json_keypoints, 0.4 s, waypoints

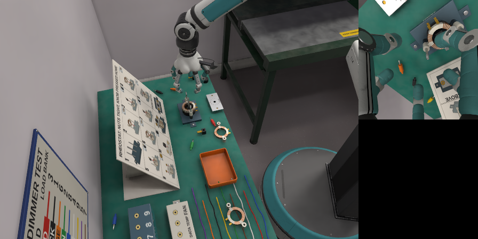R 701 -48 128, 1 -1 -100, 93 37 1, 80, tips 0 -48 146, 46 -15 146, 28 39 146, -28 39 146, -45 -15 146. Camera 555 717 884, 16 -60 -78, -98 -17 -7
{"arm": {"points": [699.6, -47.3, 247.8, 654.8, -66.4, 127.4, 747.4, -29.8, 128.3], "thumb": [0.0, -47.7, 146.2], "index": [45.6, -14.8, 146.2], "middle": [28.3, 39.1, 146.4], "ring": [-27.8, 38.5, 146.3], "little": [-45.4, -14.8, 146.3]}}

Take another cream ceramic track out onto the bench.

{"arm": {"points": [699.1, -1.0, 247.3, 652.7, -20.2, 127.5, 745.1, 16.9, 127.1], "thumb": [0.0, -47.6, 146.1], "index": [45.0, -14.8, 146.2], "middle": [27.9, 38.8, 146.3], "ring": [-27.8, 38.3, 146.2], "little": [-45.0, -14.8, 146.2]}}
